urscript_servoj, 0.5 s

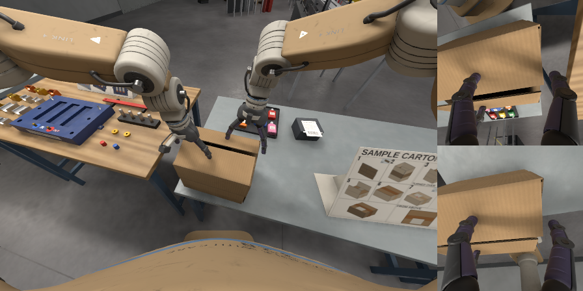R joints 116 -1 -130 76 -52 43 -71, 423 -92 232, -14 10 -99, -48 -88 -2, 122, tips 0 -65 149, 0 74 147. L joints 111 11 -106 103 -67 7 64, 395 85 232, 15 -11 -98, 48 87 -2, 118, tips 0 75 146, 0 -60 151. Torso joints 535. Base. Head 0 52. Camera 96 0 637, 61 0 -79, 0 -100 0
servoj([2.0331, -0.0112, -2.2616, 1.3232, -0.9028, 0.7513, -1.2350]) # right
rq_move(7) # right
set_thumb([0.000, -0.065, 0.149]) # right
set_index([0.000, 0.074, 0.147]) # right
servoj([1.9332, 0.1902, -1.8585, 1.8039, -1.1773, 0.1263, 1.1231]) # left
rq_move(16) # left
set_thumb([0.000, 0.075, 0.146]) # left
set_index([0.000, -0.060, 0.151]) # left
set_torso([0.535])
set_base([0.000, 0.000, 0.0000])
set_head([-0.0013, 0.9079])

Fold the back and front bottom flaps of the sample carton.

servoj([2.2344, 0.0149, -2.2681, 1.3367, -0.9912, 0.9488, -1.2985]) # right
rq_move(0) # right
set_thumb([0.000, -0.073, 0.147]) # right
set_index([0.000, 0.073, 0.147]) # right
servoj([2.1738, 0.2343, -1.8593, 1.7938, -1.2030, 0.3684, 1.0884]) # left
rq_move(0) # left
set_index([0.000, -0.072, 0.147]) # left
set_head([-0.0041, 0.9091])
